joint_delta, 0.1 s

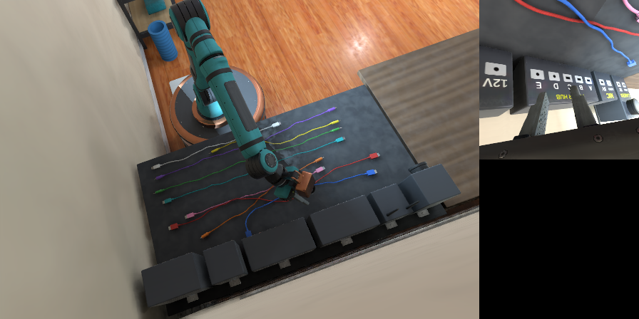R joints -27 9 103 53 37 -74, 723 463 104, 31 70 -65, -92 40 -1, 32. Camera 1003 342 1133, -38 -11 -92, -3 99 -11

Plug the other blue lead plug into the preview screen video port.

R469521464517578434500
